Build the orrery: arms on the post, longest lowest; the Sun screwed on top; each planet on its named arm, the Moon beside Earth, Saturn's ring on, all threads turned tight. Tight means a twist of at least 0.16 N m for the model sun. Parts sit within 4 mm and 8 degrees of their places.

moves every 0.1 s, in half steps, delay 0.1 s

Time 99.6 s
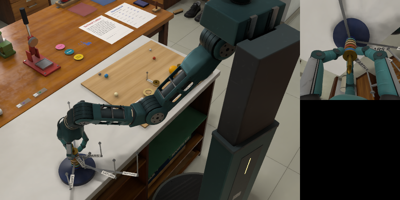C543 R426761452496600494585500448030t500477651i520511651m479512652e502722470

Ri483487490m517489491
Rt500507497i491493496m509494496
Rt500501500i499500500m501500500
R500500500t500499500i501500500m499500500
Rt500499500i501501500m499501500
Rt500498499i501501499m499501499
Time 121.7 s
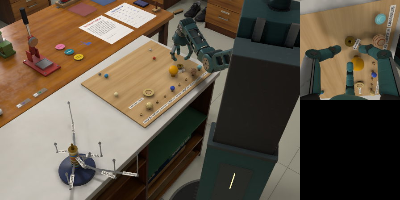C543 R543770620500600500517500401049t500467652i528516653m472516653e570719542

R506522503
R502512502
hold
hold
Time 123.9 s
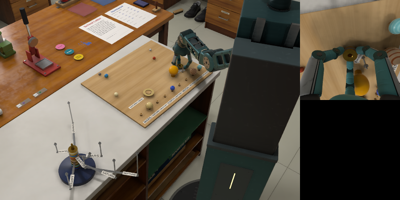C543 R544786621500600501517501401033t500476653i521512653m479512653e571719543

Rt500511495i485492493m514492493
hold
Rt500510496
hold
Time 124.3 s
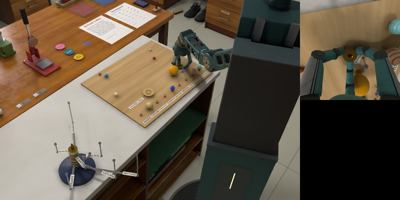C543 R544786621500600501517501401031t500476652i520512652m480512652e571719543

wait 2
R500498500
R500492500e500492502
R500480500e500480502
R500468500e500468502
R500458500e502462500
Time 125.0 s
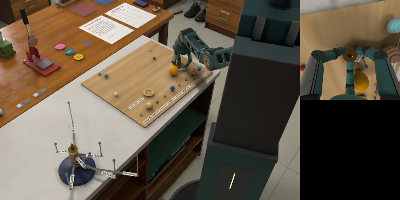C543 R544783621500600501517501401031t500476652i520512652m480512652e571717543

R500446500t500511496i485491493m515492493e502460500
R502448498t500513495i483490492m517490492e502460500
R502452498t500514494i482490491m518490491e502458500
R500458500i481489490m518489490e500456502
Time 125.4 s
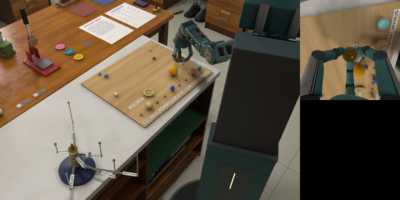C543 R544773621500600501517501401030t500477652i520512652m480512652e571708542

R500458500t500515493i480489489m519489489e500458502
R500458500e500458500
R500456500e500458500
R500458500e500458502
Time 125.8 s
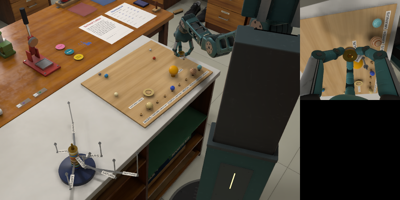C543 R544763621500600501517501401030t500477652i520512652m480512652e571699542

R500458500e500458500
R500458500e500458500
R500458500e502458500
R500458498e502458500
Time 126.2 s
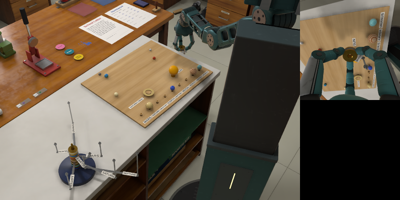C543 R544754621500600501517501401030t500477652i520512652m480512652e571690542

R502460498e502456500
R500466500e500454502
R500478500e500464504
R500488500
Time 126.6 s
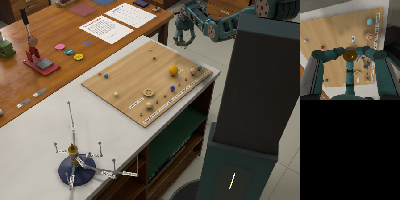C543 R544747621500600501517501401030t500477652i520512652m480512652e571680543

hold
hold
hold
hold
B499500503
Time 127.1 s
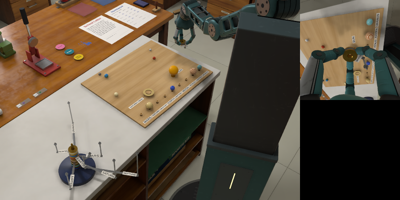C543 R544746621500600501517501401030t500477652i520512652m480512652e571679543

B495500513
B489500528
R496498496 B483499543
B478499556
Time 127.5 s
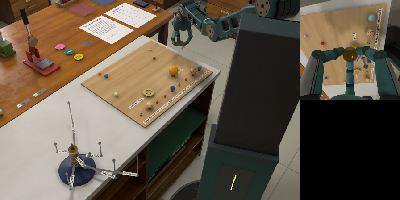C543 R538746618500600500521500402030t500477652i520512652m480512652e568679540

R494496494500498500500 B475499564
B472498570
B471498574
B471498573
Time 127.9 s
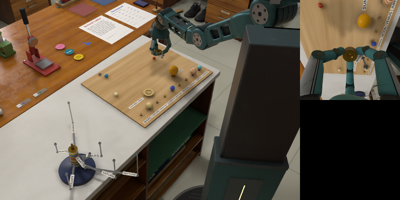C543 R507746595500600500539500408030t500477652i520512652m480512652e552678525

B473498569
B476498563
R500498500 B479499553
B483499541
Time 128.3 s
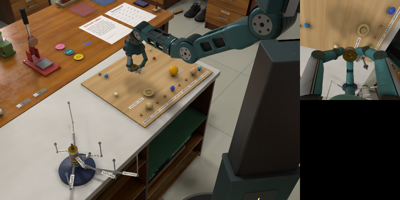C543 R480746563500600500558500418030t500477652i520512652m480512652e538678504

R503500503 B488499528
R505500504 B495500514
R506500507 B503500508
B514500518
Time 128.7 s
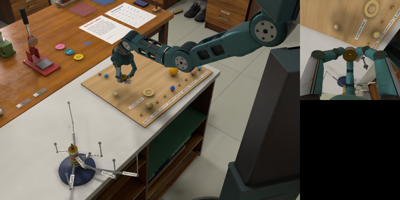C543 R470746547500600501565500424030t500477652i520512652m480512652e533679494

R497502505 B525500535
B536501551
R494502503 B544502563
R495502501 B549503570
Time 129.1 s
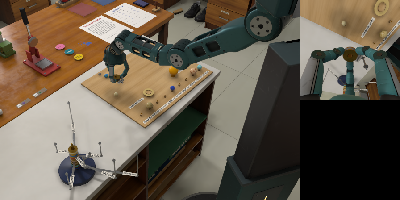C543 R459746546499600500571501430030t500477652i520512652m480512652e526678498

B551503571
R500500497 B550503569
B546503564
B539502555
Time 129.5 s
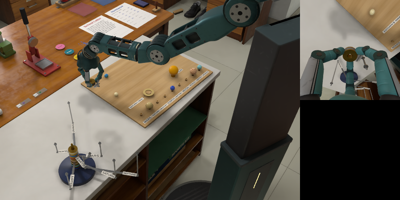C543 R431746538500600500584500446030t500477652i520512652m480512652e507678504

B530502541
R503496497 B519501526
R504496499 B507501510
R506494500
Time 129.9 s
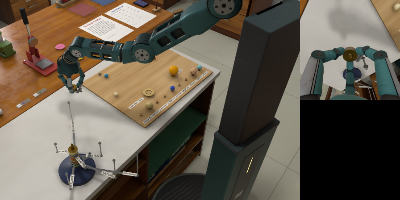C543 R415747529500600500591500458030t500477652i520512652m480512652e495678506

hold
hold
R498500501500502500500
hold
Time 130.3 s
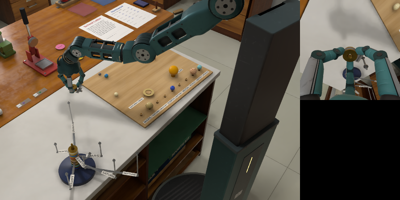C543 R416745529500600500591500458030t500477652i520512652m480512652e495678506

hold
hold
hold
R504482486500498500500 B500500500
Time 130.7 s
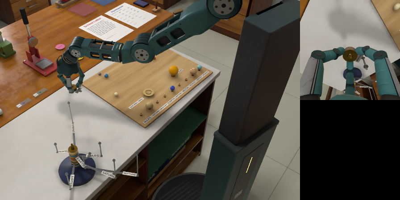C543 R415746529500600500590500457030t500477652i520512652m480512652e495678506

R505468472500494500500
R506468442500490500500
R509472414500484500500
R514480396500482500500
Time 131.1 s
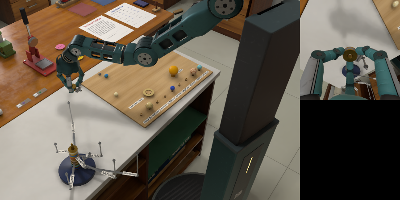C543 R416741523500600500592500461030t500477652i520512652m480512652e498682503

R518488391500480500500
R518494391500478500500
R516498392499478498500
R516502392499478498500
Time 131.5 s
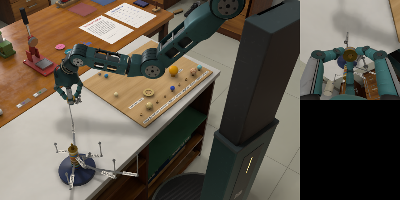C543 R419738500499600501597501475030t500477652i520512652m480512652e503687493

R518506391500478500500
R516506392500478500500
R514506396500480500500
R513506407498482501500
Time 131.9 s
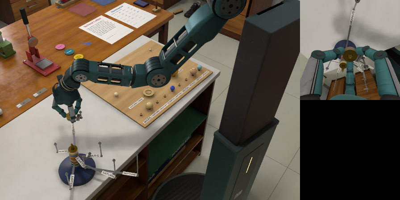C543 R423739476499600501600501492030t500477652i520512652m480512652e506689484

R512508419497484500500
R511508433499486498500
R509504448500488500500
R505502462500492500500
